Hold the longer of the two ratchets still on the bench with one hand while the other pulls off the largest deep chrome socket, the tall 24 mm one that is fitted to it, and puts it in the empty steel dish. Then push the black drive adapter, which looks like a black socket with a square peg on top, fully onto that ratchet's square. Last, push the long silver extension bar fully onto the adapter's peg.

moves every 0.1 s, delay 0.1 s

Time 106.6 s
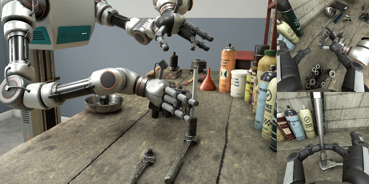C515 R541559434591519464463499407003t500488628i523580645m500509630r477583643e406561465 L533523468513564424402500483069t500544645i523400632m500457647r477397629e511517587

R502501498e502504507
R501498498e502503506
R500498499e501502503
R500498500e501501501
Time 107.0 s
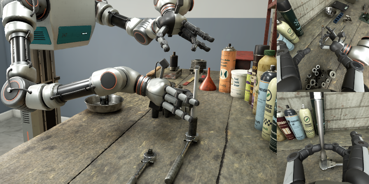C515 R541558433591521464463499407003t500488628i523580645m500509630r477583643e407562467 L533523467513564425401500483069t500544645i523400632m500457647r477397629e511517587

Re501500500
hold
hold
Rt500510494m500482489r500503498
Rt500499500m500499500r500501500
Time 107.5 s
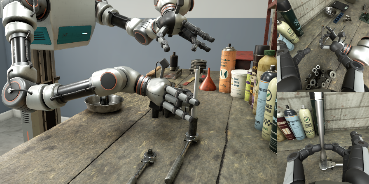C515 R541558433591521464463499407003t500488628i523580645m500509630r477583644e407562467 L533523467513564425401500483069t500544645i523400632m500457647r477397629e511517587

Rm500500501
Rt500499499m500501499
R500500500t500499499m500501499
Rt500498500i500501499m500502499
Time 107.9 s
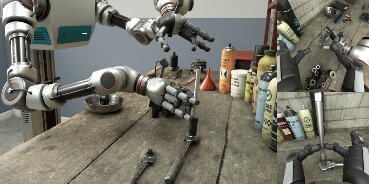C515 R541558433591520464463499407007t500486628i523580645m500511631r477584643e407562467 L533523467513564425401500483069t500544645i523400632m500457647r477397629e511517587

Rt500491500i500512493m500510499r500510494
Rt500486501i500514492m500515499
Rt500487501i500515491m500511500r500514490
Rt500495501i500510492m500505501r500511491
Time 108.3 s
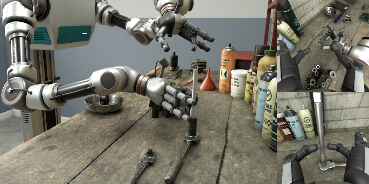C515 R541558433591521464463499407026t500477628i523592638m500521630r477591638e407562467 L533523467513564425401500483069t500544645i523400632m500457647r477397629e511517587

Rt500500501
Rt500502500i500504497r500504496
R496499502t500498500i500504497m500504500r500503498
R490497504t500492501m500509501r500502498
